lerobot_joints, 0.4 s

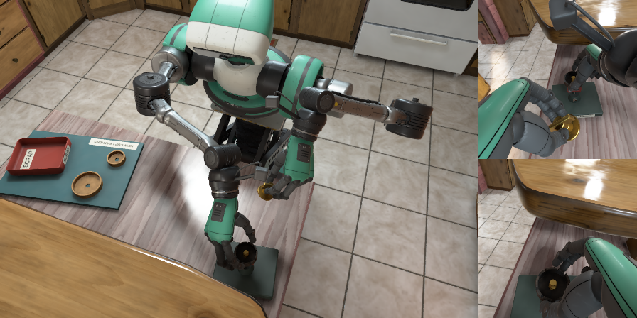R joints 124 -10 -86 55 -108 63 -93, 635 249 118, 4 50 -86, 100 -8 0, 53, tips 15 13 125, 23 81 125, 6 82 125, -10 40 66, -21 39 59. L joints -23 98 81 128 88 -85 87, 485 251 176, 23 -40 -89, -86 -51 1, 12, tips 15 -33 124, 24 -59 125, 6 -61 125, -10 -43 56, -22 -42 51. Torso joints 111. Base. Camera 927 373 887, -54 -25 -80, -41 91 -1
{"right_j1.pos": 124.1, "right_j2.pos": -10.3, "right_j3.pos": -86.1, "right_j4.pos": 55.4, "right_j5.pos": -107.8, "right_j6.pos": 63.3, "right_j7.pos": -92.8, "right_grip.pos": 55, "right_thumb_x.pos": 15.1, "right_thumb_y.pos": 13.1, "right_thumb_z.pos": 124.6, "right_index_x.pos": 23.3, "right_index_y.pos": 81.0, "right_index_z.pos": 125.4, "right_middle_x.pos": 6.0, "right_middle_y.pos": 81.7, "right_middle_z.pos": 125.3, "right_ring_x.pos": -9.8, "right_ring_y.pos": 40.0, "right_ring_z.pos": 66.0, "right_little_x.pos": -21.3, "right_little_y.pos": 39.0, "right_little_z.pos": 59.2, "left_j1.pos": -23.0, "left_j2.pos": 98.4, "left_j3.pos": 80.7, "left_j4.pos": 128.5, "left_j5.pos": 87.8, "left_j6.pos": -84.9, "left_j7.pos": 87.5, "left_grip.pos": 13, "left_thumb_x.pos": 14.8, "left_thumb_y.pos": -33.0, "left_thumb_z.pos": 123.8, "left_index_x.pos": 24.1, "left_index_y.pos": -59.1, "left_index_z.pos": 125.0, "left_middle_x.pos": 6.2, "left_middle_y.pos": -61.0, "left_middle_z.pos": 124.5, "left_ring_x.pos": -10.0, "left_ring_y.pos": -43.4, "left_ring_z.pos": 55.6, "left_little_x.pos": -21.8, "left_little_y.pos": -41.5, "left_little_z.pos": 50.8, "t1.pos": 111.4, "forward.pos": 0.0, "left.pos": 0.0, "turn_left.pos": 0.0}

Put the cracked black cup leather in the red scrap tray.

{"right_j1.pos": 124.6, "right_j2.pos": -10.4, "right_j3.pos": -85.7, "right_j4.pos": 54.9, "right_j5.pos": -107.4, "right_j6.pos": 63.7, "right_j7.pos": -93.3, "right_grip.pos": 35, "right_thumb_x.pos": 15.4, "right_thumb_y.pos": 23.9, "right_thumb_z.pos": 123.5, "right_index_x.pos": 23.4, "right_index_y.pos": 75.5, "right_index_z.pos": 125.0, "right_middle_x.pos": 5.9, "right_middle_y.pos": 77.5, "right_middle_z.pos": 124.8, "right_ring_x.pos": -9.8, "right_ring_y.pos": 40.5, "right_ring_z.pos": 64.8, "right_little_x.pos": -21.4, "right_little_y.pos": 39.0, "right_little_z.pos": 59.4, "left_j1.pos": -22.9, "left_j2.pos": 98.4, "left_j3.pos": 80.7, "left_j4.pos": 128.5, "left_j5.pos": 87.8, "left_j6.pos": -84.9, "left_j7.pos": 87.5, "left_grip.pos": 0, "left_thumb_x.pos": 17.8, "left_thumb_y.pos": -51.0, "left_thumb_z.pos": 117.8, "left_index_x.pos": 22.1, "left_index_y.pos": -49.1, "left_index_z.pos": 121.9, "left_middle_x.pos": 6.3, "left_middle_y.pos": -53.0, "left_middle_z.pos": 121.5, "left_ring_x.pos": -10.1, "left_ring_y.pos": -43.7, "left_ring_z.pos": 55.3, "left_little_x.pos": -21.3, "left_little_y.pos": -41.3, "left_little_z.pos": 51.4, "t1.pos": 111.4, "forward.pos": 0.0, "left.pos": 0.0, "turn_left.pos": 0.0}
